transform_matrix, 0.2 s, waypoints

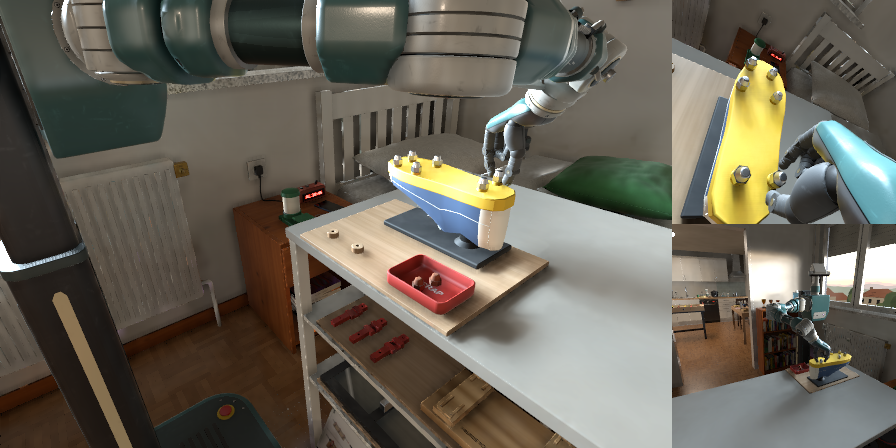R 568 -337 161, 0 0 -100, 40 92 0, 16, tips 16 26 125, 15 69 125, 7 44 74, -10 40 66, -22 39 60. Base. Camera -50 -673 397, 54 71 -45, 79 -61 -4
matrix: -0.918 0.397 0.000 0.568 0.397 0.918 -0.001 -0.337 -0.001 -0.001 -1.000 0.161; gripper: 0.016; thumb: 0.016 0.026 0.125; index: 0.015 0.069 0.125; middle: 0.007 0.044 0.074; ring: -0.010 0.040 0.066; little: -0.022 0.039 0.060
base: 0.000 0.000 0.000

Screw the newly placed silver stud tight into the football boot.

matrix: -0.998 -0.069 -0.001 0.568 -0.069 0.998 -0.001 -0.335 0.001 -0.001 -1.000 0.160; thumb: 0.015 0.026 0.125; index: 0.015 0.069 0.126; middle: 0.006 0.044 0.074; little: -0.021 0.039 0.059
